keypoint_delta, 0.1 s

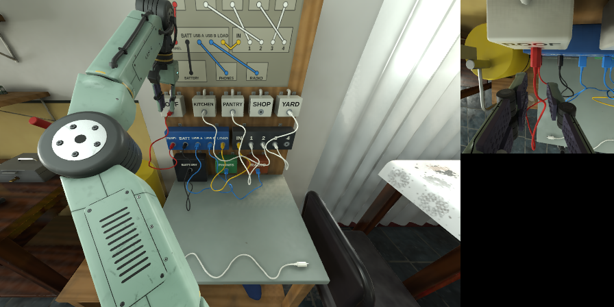R -228 152 558, -20 95 25, 98 20 3, 24. Base. Head 0 33. Camera 579, 0 54 84, 100 0 0

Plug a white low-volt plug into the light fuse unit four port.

R515508460496503486496501498 E500500
